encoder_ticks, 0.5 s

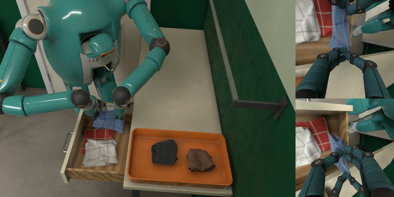R joints 44 55 -47 119 90 -82 -77, 289 -124 840, -31 40 -86, -66 56 50, 0, tips 0 -11 145, 12 4 146, -12 4 147. L joints 84 12 -77 69 95 -98 35, 357 -43 838, -38 17 -91, -70 59 40, 0, tips 0 9 145, 12 -2 145, -12 -3 145. Torso joints 481. Base. Camera 1035 -440 1760, -53 44 -72, 60 80 4
2546,2678,1511,3398,3076,1117,1177,0,0,-11,145,12,4,146,-12,4,147,3006,2184,1170,2835,3130,936,2446,0,0,9,145,12,-2,145,-12,-3,145,481,0,0,2048

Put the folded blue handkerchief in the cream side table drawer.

2521,2638,1474,3434,3023,1141,1230,0,0,8,135,12,-12,138,-12,-11,139,2967,2239,1145,2948,3129,957,2498,0,0,-11,134,12,13,138,-12,12,138,482,0,0,2048
